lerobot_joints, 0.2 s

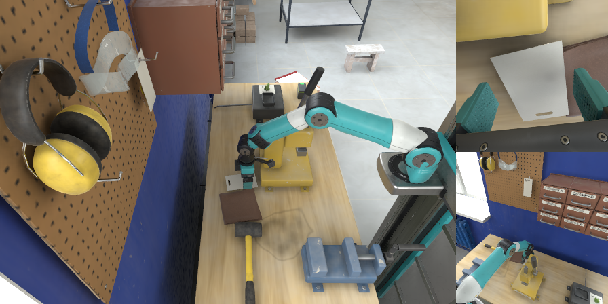R joints 12 67 70 0 43 -17, 792 -220 49, 0 0 -100, -8 100 0, 94. Torso joints 796. Camera 813 630 1090, 4 -69 -72, -100 -2 -4
{"j1.pos": 12.0, "j2.pos": 66.8, "j3.pos": 70.4, "j4.pos": -0.1, "j5.pos": 42.6, "j6.pos": -16.8, "grip.pos": 100, "t1.pos": 796.0}

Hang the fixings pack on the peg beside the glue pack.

{"j1.pos": 12.0, "j2.pos": 66.9, "j3.pos": 70.3, "j4.pos": -0.1, "j5.pos": 42.6, "j6.pos": -20.0, "grip.pos": 100, "t1.pos": 796.0}
